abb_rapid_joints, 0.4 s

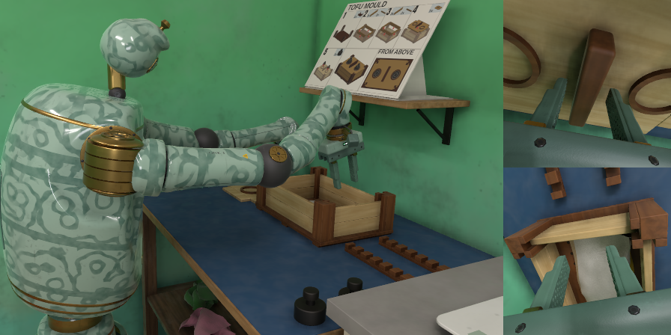R joints 95 -3 -46 50 91 -130 -14, 681 -36 985, 25 4 -97, -95 -17 -25, 44. L joints 83 24 -32 38 66 -130 -38, 659 446 858, -6 33 -94, -98 -18 0, 47. Torso joints 224. Base. Camera 91 -1130 1307, 28 93 -23, 96 -29 2
T_ROB_R: MoveAbsJ [94.9,-3.3,-45.9,50.4,91.2,-130.2,-14.5], vmax, fine, tool0;
T_ROB_R: g_MoveTo 44.0;
T_ROB_L: MoveAbsJ [82.9,23.9,-32.5,37.9,66.4,-129.8,-38.2], vmax, fine, tool0;
T_ROB_L: g_MoveTo 47.1;
Set_torso [223.5];
Set_base [0.0,0.0,0.0];

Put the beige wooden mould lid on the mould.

T_ROB_R: MoveAbsJ [97.1,-0.3,-44.1,49.7,90.5,-129.4,-18.9], vmax, fine, tool0;
T_ROB_R: g_MoveTo 50.0;
T_ROB_L: MoveAbsJ [82.4,23.9,-33.1,37.1,65.4,-127.6,-39.3], vmax, fine, tool0;
